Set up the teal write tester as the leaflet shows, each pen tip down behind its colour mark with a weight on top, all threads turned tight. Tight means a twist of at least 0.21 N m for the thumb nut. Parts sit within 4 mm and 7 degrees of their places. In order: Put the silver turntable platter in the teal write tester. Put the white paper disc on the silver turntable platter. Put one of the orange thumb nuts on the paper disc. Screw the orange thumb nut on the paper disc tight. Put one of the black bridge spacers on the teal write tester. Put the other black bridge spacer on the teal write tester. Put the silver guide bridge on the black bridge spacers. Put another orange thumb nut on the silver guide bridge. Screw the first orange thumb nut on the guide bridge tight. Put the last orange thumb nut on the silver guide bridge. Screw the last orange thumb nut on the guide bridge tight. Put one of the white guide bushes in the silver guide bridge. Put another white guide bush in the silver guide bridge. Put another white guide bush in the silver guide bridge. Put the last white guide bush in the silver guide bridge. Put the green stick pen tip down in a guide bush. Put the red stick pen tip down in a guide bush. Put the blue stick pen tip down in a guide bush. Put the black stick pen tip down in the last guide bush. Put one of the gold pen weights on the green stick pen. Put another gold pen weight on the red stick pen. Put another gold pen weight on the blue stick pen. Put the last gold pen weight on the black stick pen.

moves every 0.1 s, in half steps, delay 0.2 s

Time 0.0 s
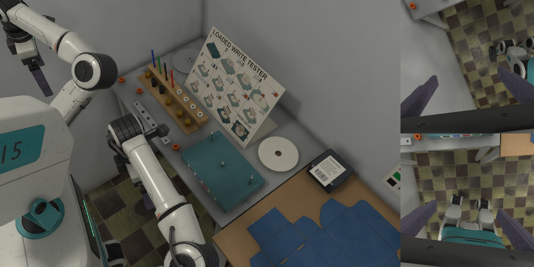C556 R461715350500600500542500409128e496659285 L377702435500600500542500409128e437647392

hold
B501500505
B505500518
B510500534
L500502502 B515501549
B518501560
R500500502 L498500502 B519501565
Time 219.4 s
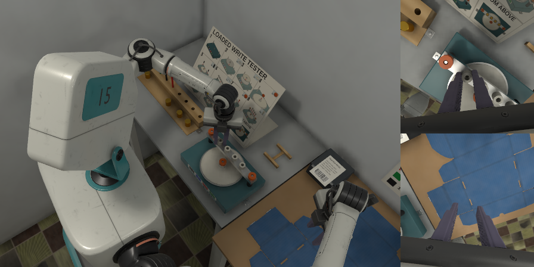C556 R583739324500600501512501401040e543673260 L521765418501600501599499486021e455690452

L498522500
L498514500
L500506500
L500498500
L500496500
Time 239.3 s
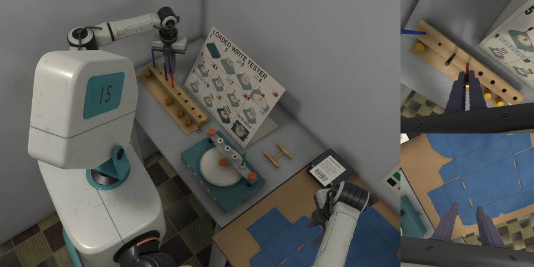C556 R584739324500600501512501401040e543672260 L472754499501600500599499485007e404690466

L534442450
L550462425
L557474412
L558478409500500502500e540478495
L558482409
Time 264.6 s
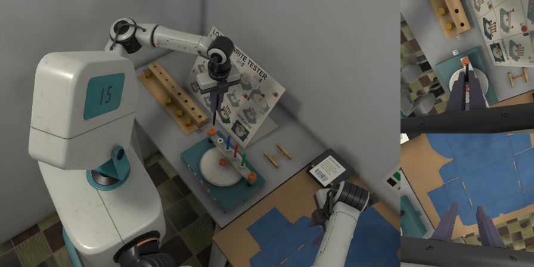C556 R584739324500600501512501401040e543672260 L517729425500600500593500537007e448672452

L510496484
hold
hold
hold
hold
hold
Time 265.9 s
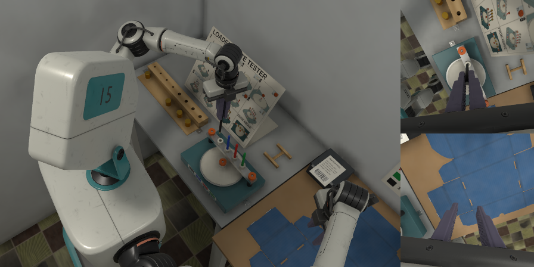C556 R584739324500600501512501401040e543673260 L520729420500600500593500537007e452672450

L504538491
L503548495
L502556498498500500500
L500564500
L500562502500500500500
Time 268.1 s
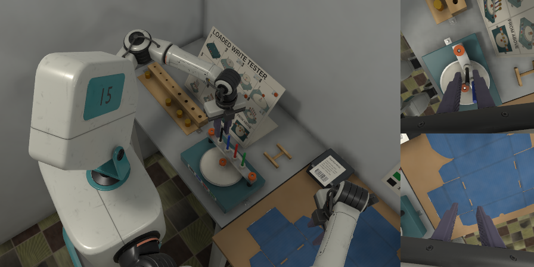C556 R584739324500600501512501401040e543673260 L521750418500600500593500537024e453680451

L498440502500502500500
L492434508500510500500
L483440523500518500503
L465462543500526500500
L447486562500532500505
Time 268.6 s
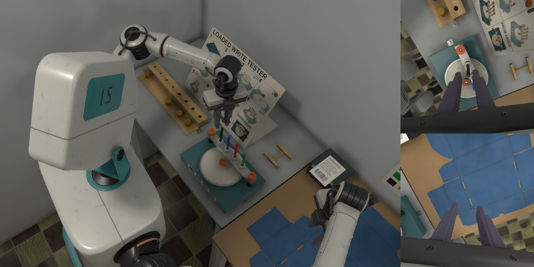C556 R584739324500600501512501401040e543673260 L519735420500600500595500530024e451675452

L441500569500536500500
L441508569500536502500e435512532
L447520562502534502500
L453532555502534500503
L460550548500536500500
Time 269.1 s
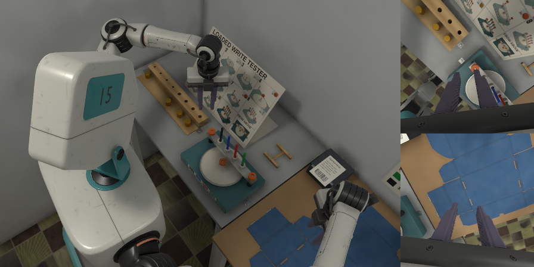C556 R584739324500600501512501401040e543673260 L504735438500600500600500498029e433678461

L466564541500536502500
L472576533502534502500
L475584527502534500504
L477588528500536500500
L477588528500534500500e474528506
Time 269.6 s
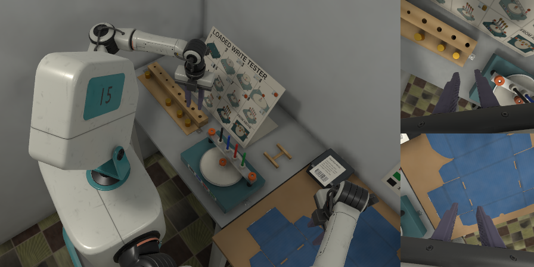C556 R584739324500600501512501401040e543673260 L495753448500600500594500466036e422688465

L478584526500532500500
L481576522500530498500
L486556517500522500500
L491534510502514500500
L497516505
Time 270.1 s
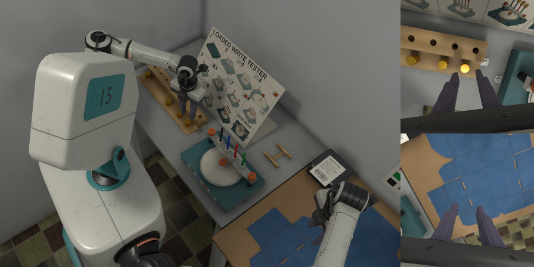C556 R583739324500600501512501401040e543673260 L490774455500600499580500440036e417696467

L498506502500502500500
hold
hold
L502510500
L502524498
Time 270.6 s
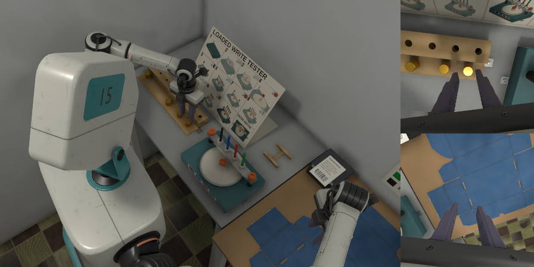C556 R584739324500600501512501401040e543673260 L489776455500600500578500438036e416696467

L502538498
L502544500
L502536500500500498500
L500524500
hold
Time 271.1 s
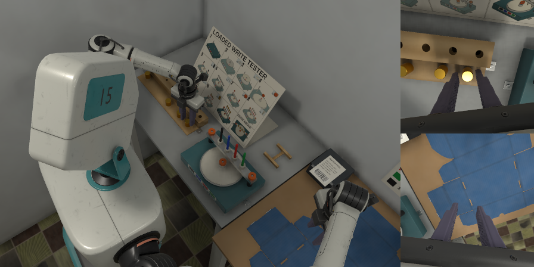C556 R584739324500600501512501401040e543673260 L490786455500600500578500438036e418700467

L500502500
L500500500500500500464
hold
hold
hold
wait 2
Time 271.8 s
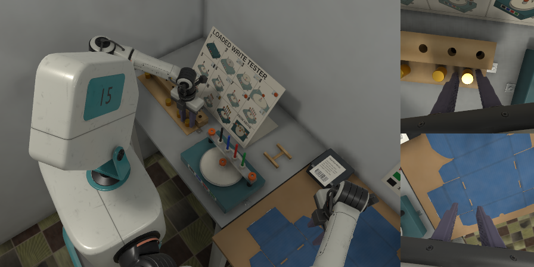C556 R584739324500600501512501401040e543673260 L490787455500600500578500438025e418700467

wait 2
L500490498500500500505
L503476497
L507452487
L513430472
L518420457e521464497
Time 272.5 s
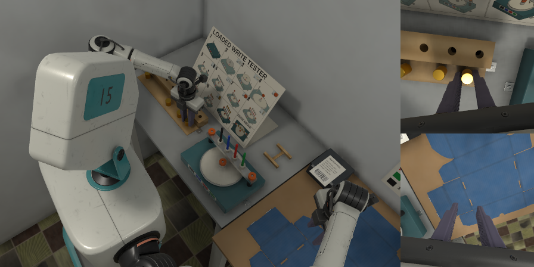C556 R584739324500600501512501401040e543673260 L490783455500600500579500438024e418699467

L523416444
L526416440
L526416438
L528416439
L530418439
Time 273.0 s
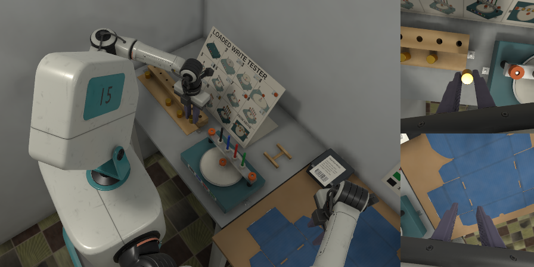C556 R584739324500600501512501401040e543673260 L496761441501600501578500438024e426689465

L539422439
L549428439e564460470
L559434440e568458462
L565440441e572462455
L571450440e576470447
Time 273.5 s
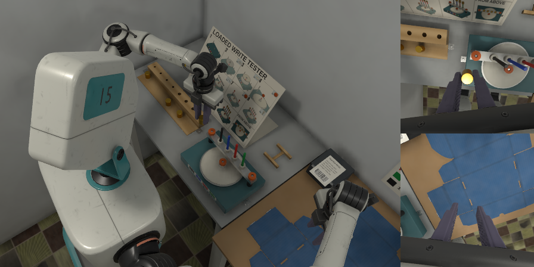C556 R584739324500600500512500401040e543673260 L507740425500600500578500438024e442678458

L576462437e575476441
L579474434
L579482434
L577492433
L571498438
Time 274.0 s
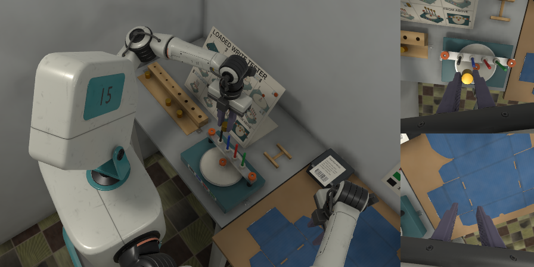C556 R584739324500600500512500401040e543673260 L527729407499600500578501438024e464673440

L555502455
L535502473
L515500489
L504500499
hold
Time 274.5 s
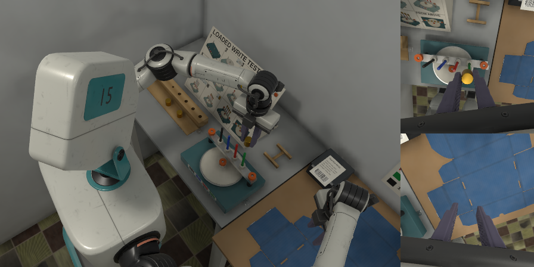C556 R584739324500600501512501401040e543673260 L541728395500600500578500438024e474673426

hold
L497508497
L493516494
L492530492
L490540490
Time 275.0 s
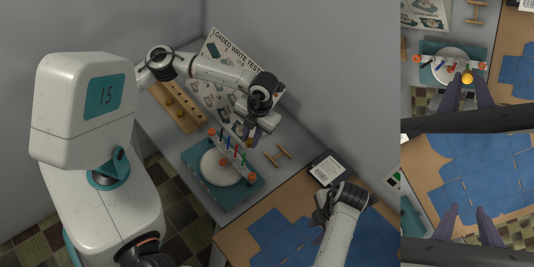C556 R584739324500600501512501401040e543673260 L541730394500600500578500438024e474674427

L493542494
L496536499
L498532500
L500528498
L500520500
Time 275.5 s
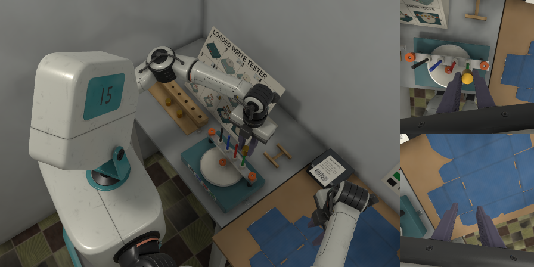C556 R584739324500600501512501401040e543673260 L539740393501600500578500438024e474679430

L500510500
L500504500
hold
L500500500
hold
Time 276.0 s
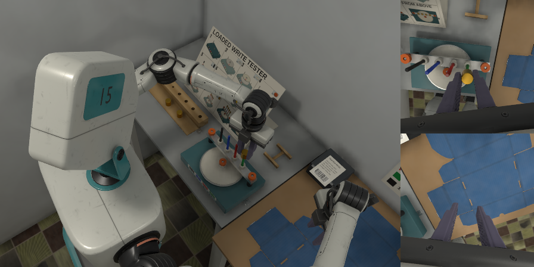C556 R584739324500600501512501401040e543673260 L539744393501600500578500438024e474680430

L500500500500500500514
hold
hold
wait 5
L500490500
L500476500
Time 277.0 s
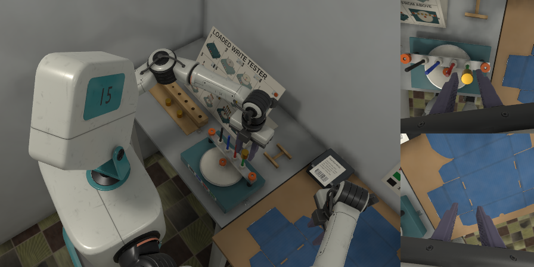C556 R584739324500600501512501401040e543673260 L539744393501600500578500438038e474680430

L500454500
L497440505
L474452531
L451472563e450480558
L439488580
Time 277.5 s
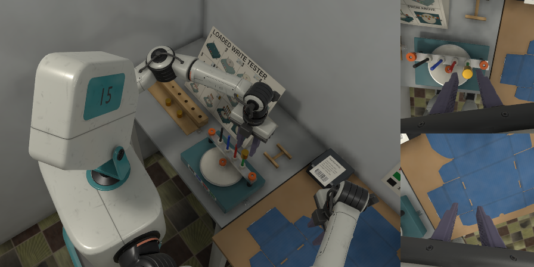C556 R584739324500600501512501401040e543673260 L538733394501600500578500438038e471675431

L434496581
L435500579
L437500580
L436500582
L436502582
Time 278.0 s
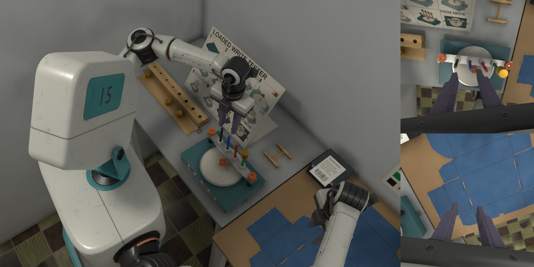C556 R584739324500600501512501401040e543673260 L522731415501600500578499438038e452675450

L437506580e425508540
L437514580
L439528576
L445546571
L451564561
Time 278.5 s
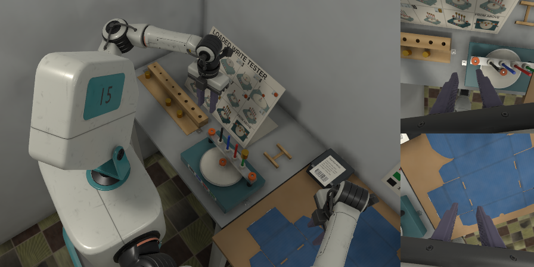C556 R584739324500600501512501401040e543673260 L504733437501600500578499438038e431679462

L457574554
L462580551
L462582549
L463582547e455528506
L462582549e460522503
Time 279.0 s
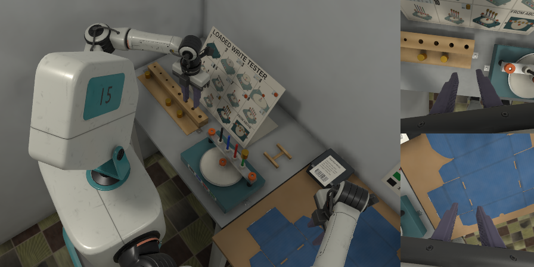C556 R584739324500600501512501401040e543673260 L492752453501600500578500438038e416690466

L463578547
L468572542
L477552530
L486532517
L494514509
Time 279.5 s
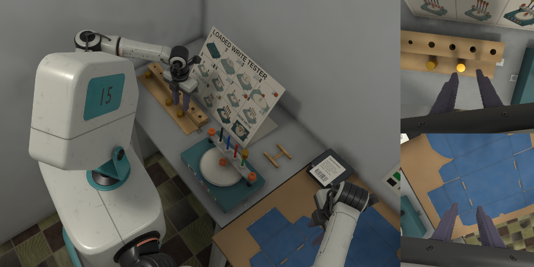C556 R584739324500600501512501401040e543673260 L482773465500600500578500438038e407696467

hold
hold
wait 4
L500498498
hold
hold
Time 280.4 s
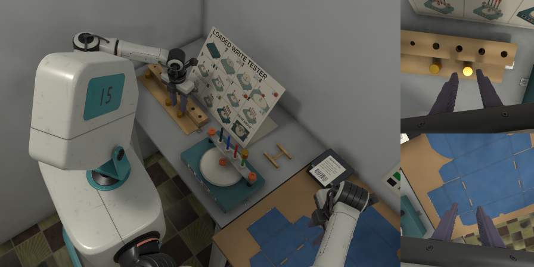C556 R584739324500600501512501401040e543673260 L481776467500600500578500438038e406697467

hold
L500508500
L500516500
L502528500
L502538502
L500540502
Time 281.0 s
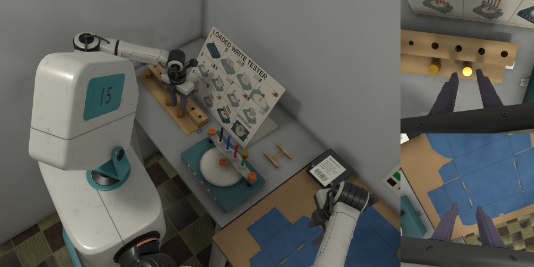C556 R584739324500600501512501401040e543673260 L481778467500600500578500438038e407698467

L500534500
L500524498
L500514500500500500500
L500506500
hold
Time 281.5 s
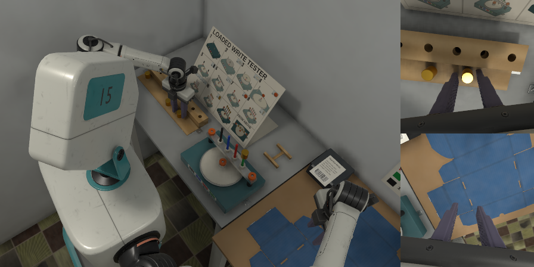C556 R584739324500600501512501401040e543673260 L481787467500600500578500438038e408700467

hold
L500500500500500500462
hold
hold
hold
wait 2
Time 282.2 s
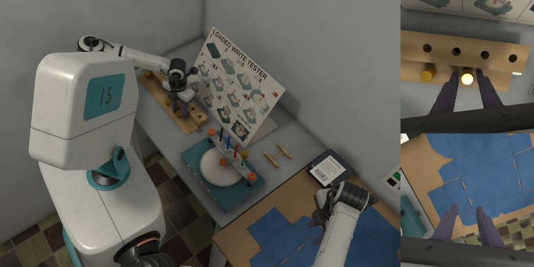C556 R584739324500600501512501401040e543673260 L481787467500600500578500438024e408700467

hold
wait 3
L500488500500500500505
L500476498500498500500
L502454484500494500500
L502438466500490500500
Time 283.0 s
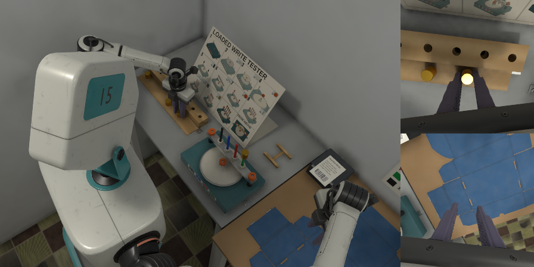C556 R584739324500600501512501401040e543673260 L481785467500600500579500438023e408700467

L506428446500484500500
L514428431498478502500e516470500
L527432426498476502500
L539434427500476502500
L549438431500476500500
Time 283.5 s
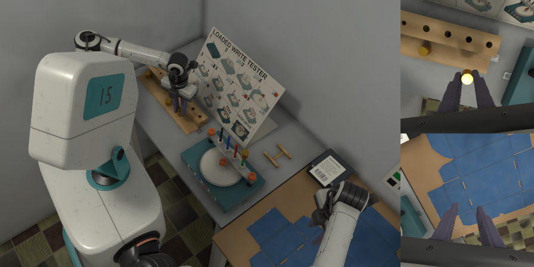C556 R584739324500600501512501401040e543673260 L484767452500600500588500452024e411693467

L558440435500476500500
L562442436498478500500
L562442436498478500500
L562442436500476500500
L562442436500476498500e575462466
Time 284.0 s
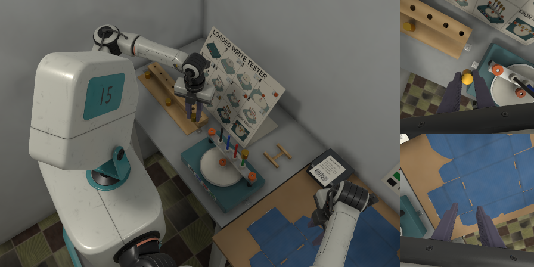C556 R584739324500600500512500401040e543673260 L500750434500600500596500473024e431686463

L562442436500478498500e571458461
L561442438500478498500e570460454
L564446437498476500500
L568452437498476500500
L571464440500478498500
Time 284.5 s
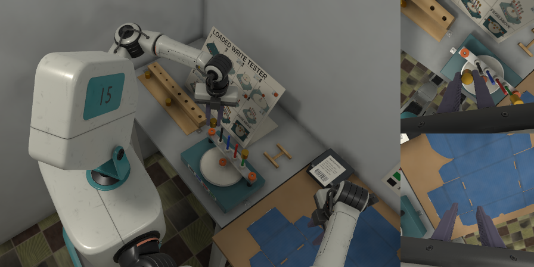C556 R584739324500600500512500401040e543673260 L517734416499600500600501495024e451676452

L571480449500480498500
L556490463500484498500
L535498479500490498500
L516500491
hold
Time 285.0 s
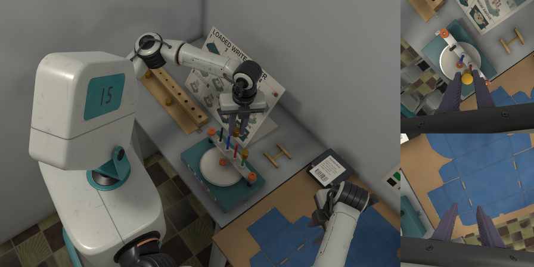C556 R584739324500600501512501401040e543673260 L533729404500600500599500512024e466672437

hold
L500500502
hold
hold
hold
L500500502
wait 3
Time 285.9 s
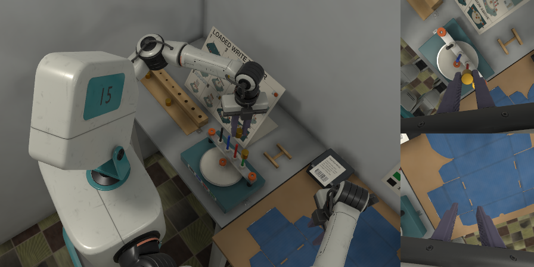C556 R584739324500600501512501401040e543673260 L533729404500600500599500512024e466673437

L499508496
L500518492
L499530487
L499538485
L500540490
L501536496
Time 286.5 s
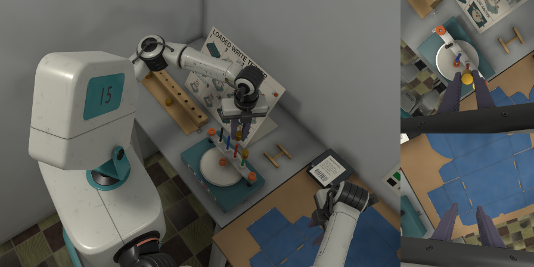C556 R584739324500600501512501401040e543673260 L533734402500600500599500512024e467675437

L500532500
L500526500
L500518500
L500512500
hold
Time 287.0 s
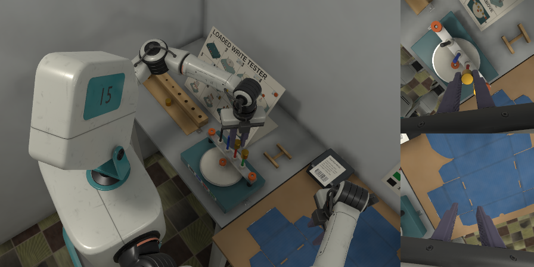C556 R584739324500600501512501401040e543673260 L533743401500600500599500512024e468679438

hold
L500500500500500500514
hold
hold
hold
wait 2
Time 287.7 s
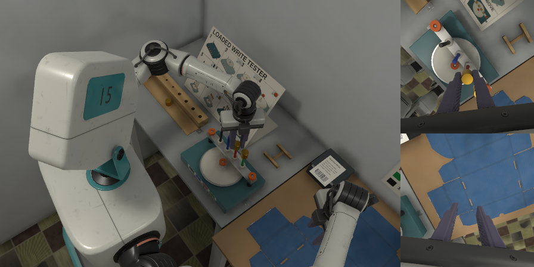C556 R584739324500600501512501401040e543673260 L533744401500600500599500512034e468680438

hold
hold
L500490500
L498474500
L498450502500502500500
L491436510500506500500
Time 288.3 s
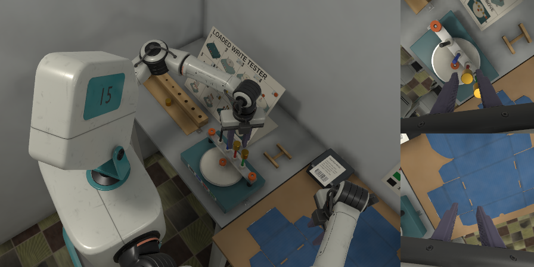C556 R584739324500600501512501401040e543673260 L533741401500600500599500512038e467678438

L468450540500512500500e466472525
L445478570500518500500
L433494585500520500500
L433498587500520502500
L431500585500518502500
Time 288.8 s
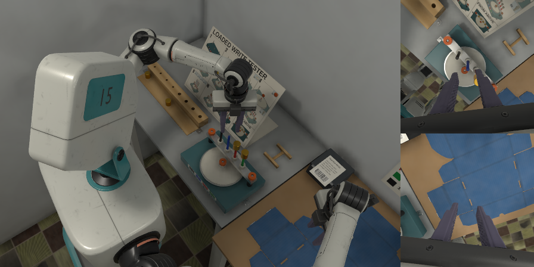C556 R584739324500600501512501401040e543673260 L523731414501600500600499499038e455674448

L431502585500518502500
L431500587502520502500
L433500587502520502500e420512535
L433504585500518500500e420512529
L434510583500518500500e419516524
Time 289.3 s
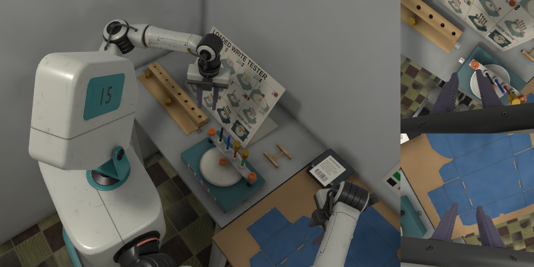C556 R584739324500600501512501401040e543673260 L504731438500600500598500481038e433678461

L436524582502520502500
L439540576502522502500
L445560570500520502500
L451574563500520500500
L454582557502520500500
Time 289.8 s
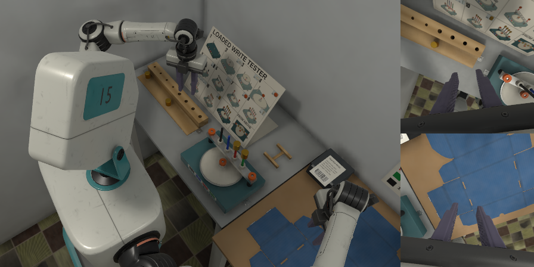C556 R584739324500600501512501401040e543673260 L487740459500600499593500463038e413686466

L457584554502518500500
L459584554500518500500
L459584554500518500500
L459582552502518500500
L463574547502518500500
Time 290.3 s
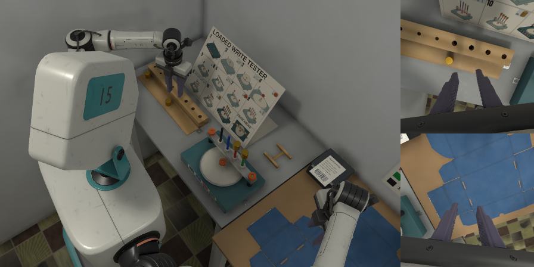C556 R584739324500600501512501401040e543673260 L475763475500600499585500447038e400695466

L472554535500512500500
L483534523500508500500
L493516511
L497504503
hold
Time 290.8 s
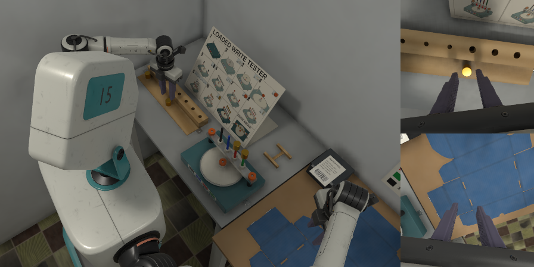C556 R584739324500600501512501401040e543673260 L468776483500600499579500438038e396698466

hold
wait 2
L502500498
hold
L500500498
hold
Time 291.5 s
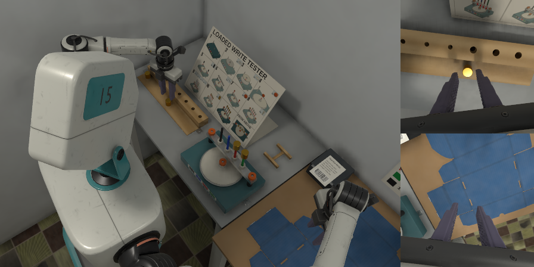C556 R584739324500600501512501401040e543673260 L468776483500600500579500438038e396698466

hold
hold
L500510500500500498500e498496502
L498524500e498500500
L498538500e502506500
L498546500e506508501
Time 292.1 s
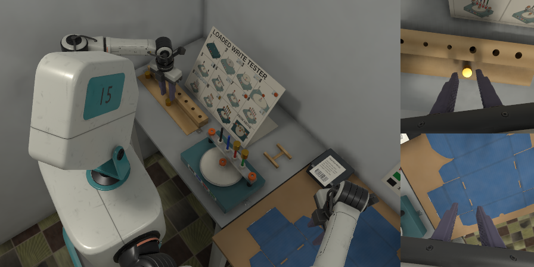C556 R584739324500600501512501401040e543672260 L468779483500600500579500438038e396698466

L500538500
L500524500
L500512500
hold
hold
